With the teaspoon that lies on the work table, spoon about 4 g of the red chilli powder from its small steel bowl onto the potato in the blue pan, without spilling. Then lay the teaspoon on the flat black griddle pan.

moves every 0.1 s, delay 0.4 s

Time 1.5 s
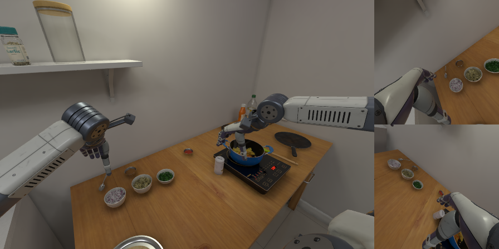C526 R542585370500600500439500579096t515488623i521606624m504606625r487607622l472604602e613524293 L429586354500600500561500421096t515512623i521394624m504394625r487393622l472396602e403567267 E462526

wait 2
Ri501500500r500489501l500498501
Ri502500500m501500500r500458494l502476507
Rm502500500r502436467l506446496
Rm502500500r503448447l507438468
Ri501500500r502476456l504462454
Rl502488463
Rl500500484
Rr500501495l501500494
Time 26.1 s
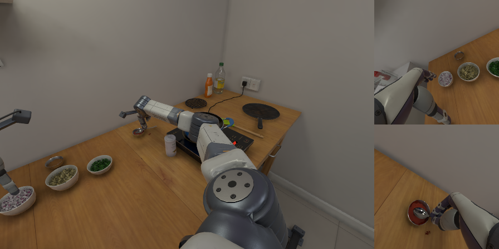C533 R439625436506599510454494588000t515542625i524551626m506550625r490541562l479540556e516578363 L384583311500600500589500454096t515512623i521394624m504394625r487393622l472396602e397565222 E437533

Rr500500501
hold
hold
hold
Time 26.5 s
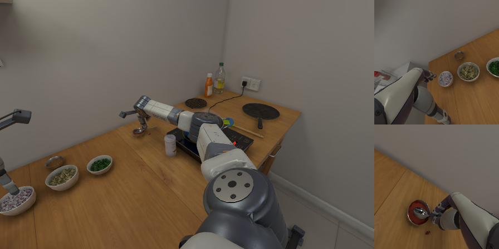C533 R439625436506599510454494588000t515542625i524551626m506550625r490541562l479540556e516578363 L384583311500600500589500454096t515512623i521394624m504394625r487393622l472396602e397565222 E437533

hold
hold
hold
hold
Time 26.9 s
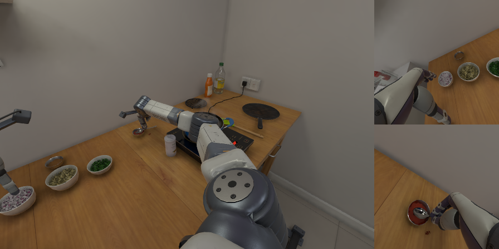C533 R439625436506599510454494588000t515542625i524551626m506550625r490540562l479540556e516578363 L384583311500600500589500454096t515512623i521394624m504394625r487393622l472396602e397565222 E437533

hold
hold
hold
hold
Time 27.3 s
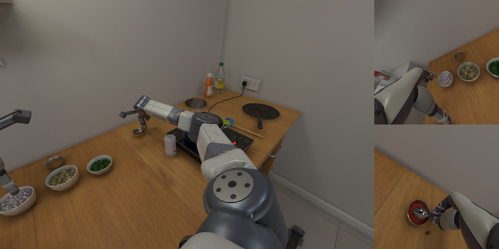C533 R439625436506599510454494588000t515542625i524551626m506550625r490540562l479540556e516578363 L384583311500600500589500454096t515512623i521394624m504394625r487393622l472396602e397565222 E437533

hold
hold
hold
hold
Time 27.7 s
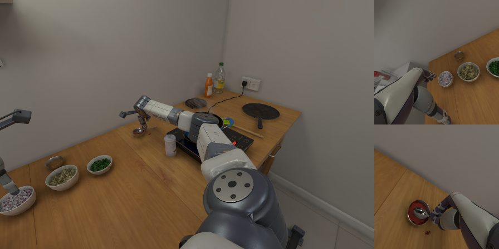C533 R439625436506599510454494588000t515542625i524551626m506550625r490540562l479540556e516578363 L384583311500600500589500454096t515512623i521394624m504394625r487393622l472396602e397565222 E437533

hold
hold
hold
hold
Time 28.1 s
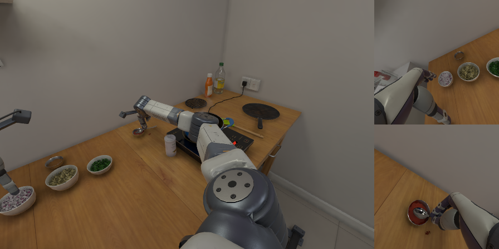C533 R439625436506599510454494588000t515542625i524551626m506550625r490540562l479540556e516578363 L384583311500600500589500454096t515512623i521394624m504394625r487393622l472396602e397565222 E437533

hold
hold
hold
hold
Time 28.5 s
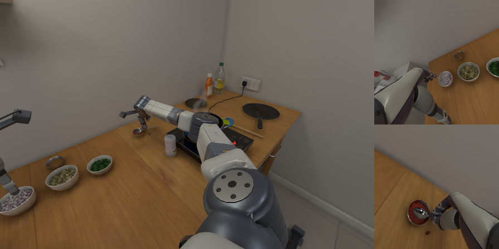C533 R439625436506599510454494588000t515542625i524551626m506550625r490540562l479540556e516578363 L384583311500600500589500454096t515512623i521394624m504394625r487393622l472396602e397565222 E437533

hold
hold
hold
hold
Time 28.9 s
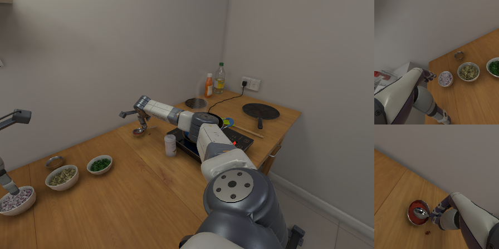C533 R439625436506599510454494588000t515542625i524551626m506550625r490540562l479540556e516578363 L384583311500600500589500454096t515512623i521394624m504394625r487393622l472396602e397565222 E437533

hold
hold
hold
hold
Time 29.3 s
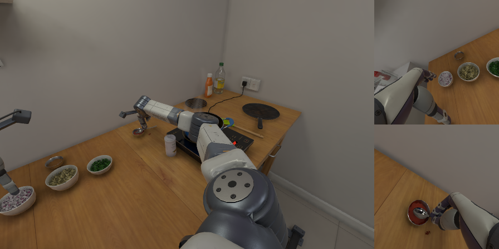C533 R439625436506599510454494588000t515542625i524551626m506550625r490540562l479540556e516578363 L384583311500600500589500454096t515512623i521394624m504394625r487393622l472396602e397565222 E437533

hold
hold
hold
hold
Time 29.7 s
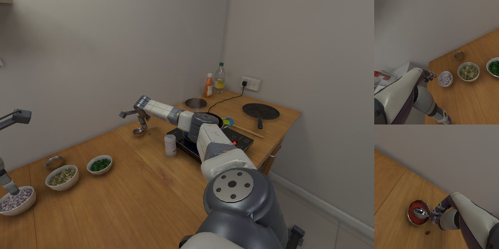C533 R439625436506599510454494588000t515542625i524551626m506550625r490540562l479540556e516578363 L384583311500600500589500454096t515512623i521394624m504394625r487393622l472396602e397565222 E437533

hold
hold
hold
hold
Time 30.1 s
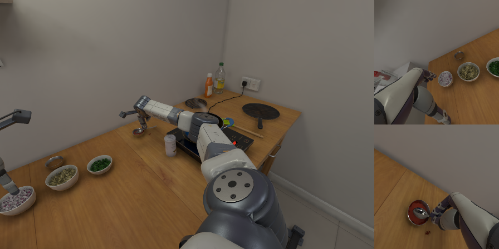C533 R439625436506599510454494588000t515542625i524551626m506550625r490540562l479540556e516578363 L384583311500600500589500454096t515512623i521394624m504394625r487393622l472396602e397565222 E437533

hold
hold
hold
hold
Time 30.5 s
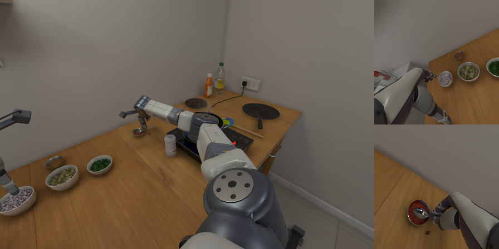C533 R439625436506599510454494588000t515542625i524551626m506550625r490540562l479540556e516578363 L384583311500600500589500454096t515512623i521394624m504394625r487393622l472396602e397565222 E437533

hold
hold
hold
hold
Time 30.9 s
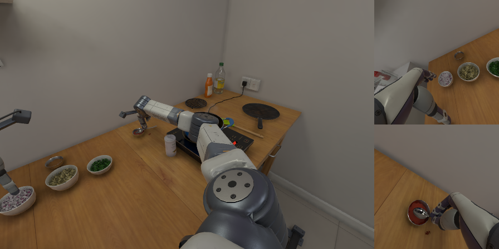C533 R439625436506599510454494588000t515542625i524551626m506550625r490540562l479540556e516578363 L384583311500600500589500454096t515512623i521394624m504394625r487393622l472396602e397565222 E437533

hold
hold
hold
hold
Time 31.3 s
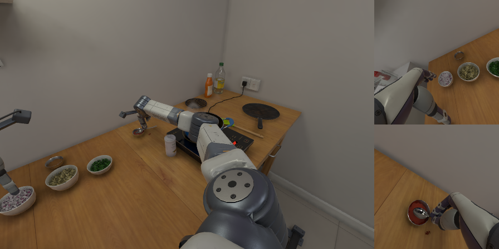C533 R439625436506599510454494588000t515542625i524551626m506550625r490540562l479540556e516578363 L384583311500600500589500454096t515512623i521394624m504394625r487393622l472396602e397565222 E437533

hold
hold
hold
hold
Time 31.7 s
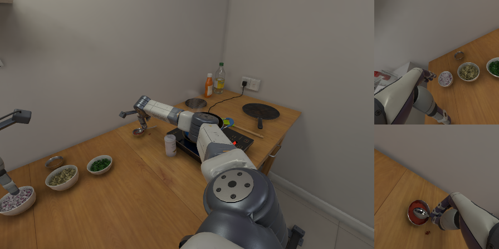C533 R439625436506599510454494588000t515542625i524551626m506550625r490540562l479540556e516578363 L384583311500600500589500454096t515512623i521394624m504394625r487393622l472396602e397565222 E437533

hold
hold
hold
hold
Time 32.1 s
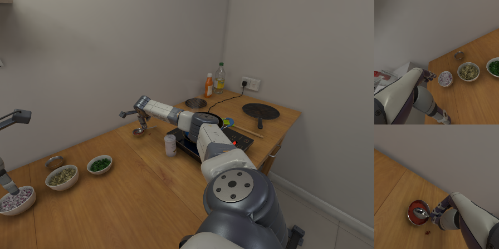C533 R439625436506599510454494588000t515542625i524551626m506550625r490540562l479540556e516578363 L384583311500600500589500454096t515512623i521394624m504394625r487393622l472396602e397565222 E437533

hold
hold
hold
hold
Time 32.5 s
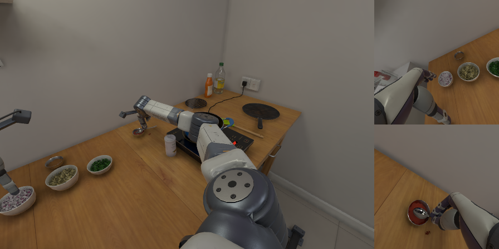C533 R439625436506599510454494588000t515542625i524551626m506550625r490540562l479540556e516578363 L384583311500600500589500454096t515512623i521394624m504394625r487393622l472396602e397565222 E437533

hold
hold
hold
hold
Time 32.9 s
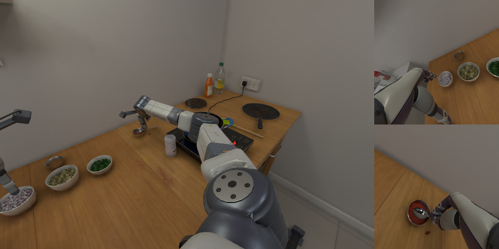C533 R439625436506599510454494588000t515542625i524551626m506550625r490540562l479540556e516578363 L384583311500600500589500454096t515512623i521394624m504394625r487393622l472396602e397565222 E437533

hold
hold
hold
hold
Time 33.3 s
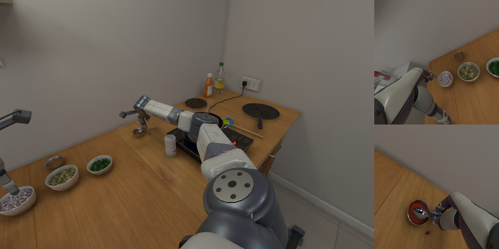C533 R439625436506599510454494588000t515542625i524551626m506550625r490540562l479540556e516578363 L384583311500600500589500454096t515512623i521394624m504394625r487393622l472396602e397565222 E437533

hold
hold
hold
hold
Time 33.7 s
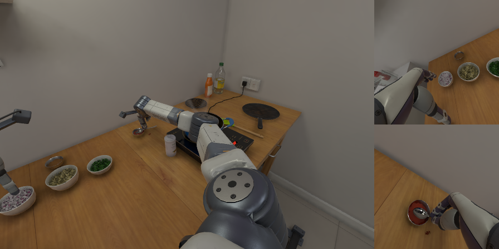C533 R439625436506599510454494588000t515542625i524551626m506550625r490540562l479540556e516578363 L384583311500600500589500454096t515512623i521394624m504394625r487393622l472396602e397565222 E437533

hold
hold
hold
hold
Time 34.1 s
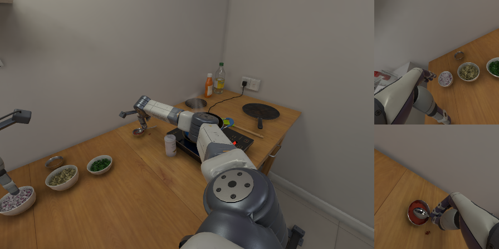C533 R439625436506599510454494588000t515542625i524551626m506550625r490540562l479540556e516578363 L384583311500600500589500454096t515512623i521394624m504394625r487393622l472396602e397565222 E437533

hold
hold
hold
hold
